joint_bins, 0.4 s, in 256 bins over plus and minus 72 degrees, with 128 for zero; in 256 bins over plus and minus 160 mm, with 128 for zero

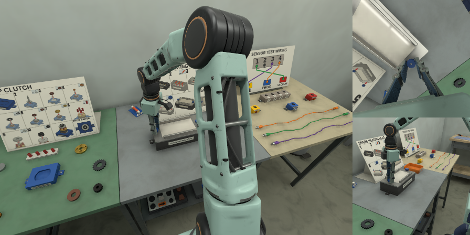R joints 14 34 25 97 -18 53 -40, 542 43 95, 0 0 -100, -85 53 0, 27. Torso joints 357. Base. Camera 0 110 650, 71 -22 -67, -30 -95 0

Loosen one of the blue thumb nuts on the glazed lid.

141 133 147 127 114 133 53 33 128 128 128 128
